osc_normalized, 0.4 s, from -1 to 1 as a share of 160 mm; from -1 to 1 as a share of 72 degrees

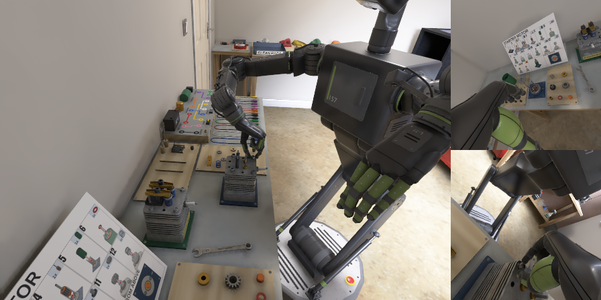R 368 -91 131, 11 24 -97, -89 45 1, 5, tips 15 34 124, 15 61 125, 7 45 62, -10 42 57, -22 42 51. L 406 344 339, 0 0 -100, -100 0 0, 96, tips 15 12 123, 21 -106 124, 4 -106 125, -13 -107 122, -28 -104 102. Base. Camera 780 530 652, -36 -74 -56, -90 43 2

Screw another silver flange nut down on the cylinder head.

[0.001, 0.001, 0.001, 0.005, 0.002, 0.042, 0.91, 0.000, 0.000, 0.000, 0.000, 0.000, 0.000, 0.000, 0.000, 0.000, 0.000, 0.000, 0.000, 0.000, 0.000, 0.000, -0.002, 0.003, 0.000, 0.000, 0.000, 0.000, -1.00, 0.000, 0.000, 0.000, 0.000, 0.000, 0.000, 0.000, 0.000, 0.000, 0.000, 0.000, 0.000, 0.000, 0.000, 0.000, 0.000, 0.000, 0.000]
